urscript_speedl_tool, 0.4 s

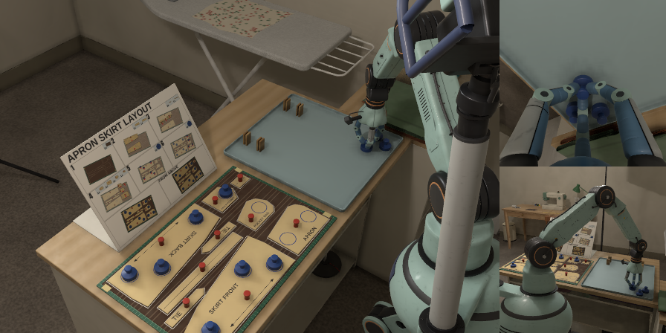R 388 1089 1335, 1 100 0, 11 0 99, 12, tips 0 -14 147, 13 7 146, -12 7 147. Base. Camera 1126, 0 67 74, 100 0 0

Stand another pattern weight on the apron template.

speedl(in_tool([0.010, -0.021, -0.080, 0.00, 0.00, -0.04]), a=5)
rq_move(255)
set_thumb([0.000, 0.000, 0.000])
set_index([0.000, 0.000, 0.000])
set_middle([0.000, 0.000, 0.000])
set_base([0.000, 0.000, 0.000])
